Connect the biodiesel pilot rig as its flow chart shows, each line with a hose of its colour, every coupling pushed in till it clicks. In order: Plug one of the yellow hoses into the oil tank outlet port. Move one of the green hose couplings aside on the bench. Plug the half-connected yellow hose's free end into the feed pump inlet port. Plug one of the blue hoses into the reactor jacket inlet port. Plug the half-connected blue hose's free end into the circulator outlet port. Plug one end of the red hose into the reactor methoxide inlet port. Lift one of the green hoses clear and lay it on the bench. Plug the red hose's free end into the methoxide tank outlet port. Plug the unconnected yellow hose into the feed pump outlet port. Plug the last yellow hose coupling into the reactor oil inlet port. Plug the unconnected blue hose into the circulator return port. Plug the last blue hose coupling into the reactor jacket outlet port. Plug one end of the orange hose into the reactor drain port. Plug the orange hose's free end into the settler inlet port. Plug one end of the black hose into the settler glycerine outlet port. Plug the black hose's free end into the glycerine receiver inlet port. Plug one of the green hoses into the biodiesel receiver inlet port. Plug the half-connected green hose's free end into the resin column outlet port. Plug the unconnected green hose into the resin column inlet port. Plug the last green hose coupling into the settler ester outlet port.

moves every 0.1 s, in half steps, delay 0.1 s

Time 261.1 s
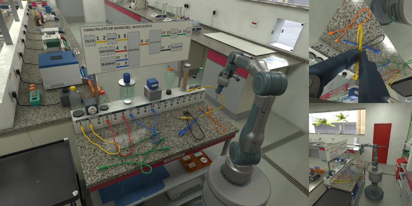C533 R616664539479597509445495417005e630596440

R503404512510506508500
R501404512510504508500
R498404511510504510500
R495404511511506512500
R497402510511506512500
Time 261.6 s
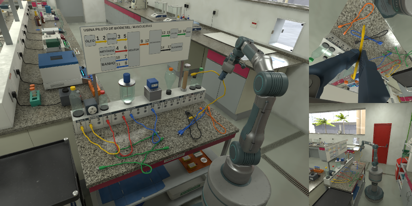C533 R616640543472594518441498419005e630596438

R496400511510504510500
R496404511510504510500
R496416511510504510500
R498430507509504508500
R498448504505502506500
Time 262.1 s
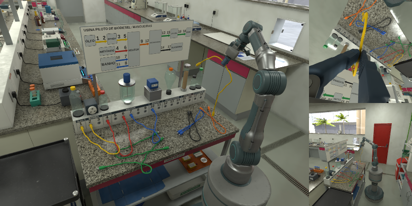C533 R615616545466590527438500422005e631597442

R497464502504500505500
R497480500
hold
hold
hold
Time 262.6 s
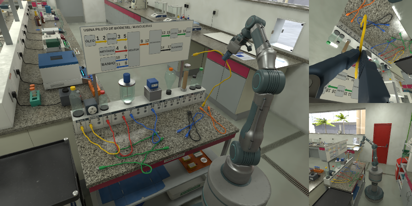C533 R615610546463588529438500422005e631597445

hold
hold
hold
hold
hold
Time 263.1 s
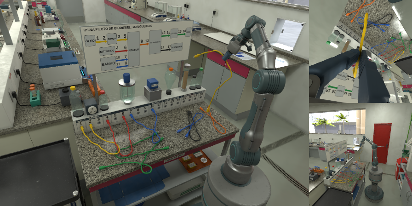C533 R615610546463588529438500422005e631597445

hold
hold
hold
hold
hold
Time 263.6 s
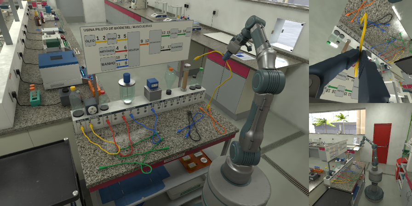C533 R615610546464588529438500422005e631597445

hold
hold
hold
hold
hold
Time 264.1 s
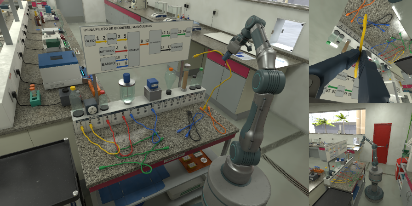C533 R615610546463588529438500422005e631597445

hold
hold
hold
hold
hold
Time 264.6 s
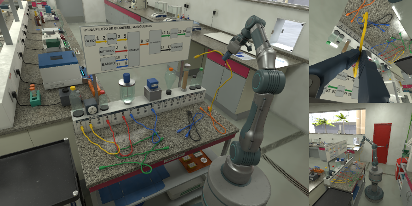C533 R615610546464588529438500422005e631597445

hold
hold
hold
hold
hold
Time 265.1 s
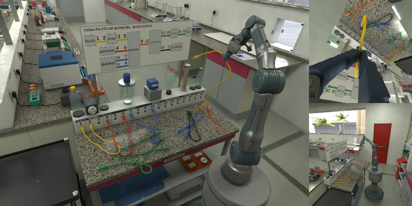C533 R615610546463588529438500422005e631597445

hold
hold
hold
hold
hold
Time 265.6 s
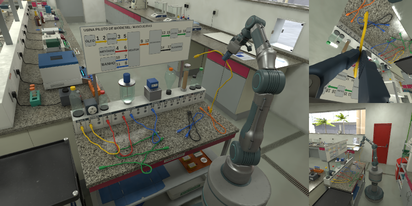C533 R615610546464588529438500422005e631597445

hold
hold
hold
hold
hold
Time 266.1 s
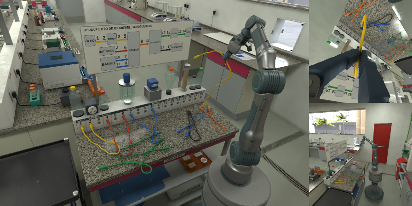C533 R615610546463588529438500422005e631597445

hold
hold
hold
hold
hold
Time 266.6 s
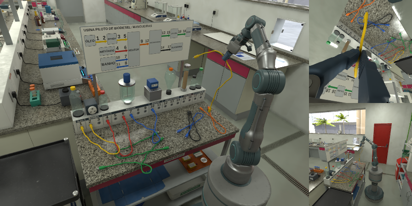C533 R615610546464588529438500422005e631597445

hold
hold
hold
hold
hold
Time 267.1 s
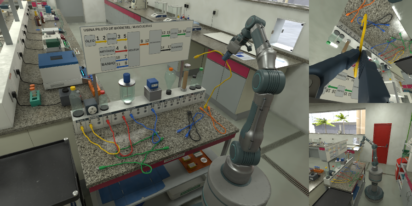C533 R615610546464588529438500422005e631597445

hold
hold
hold
hold
hold
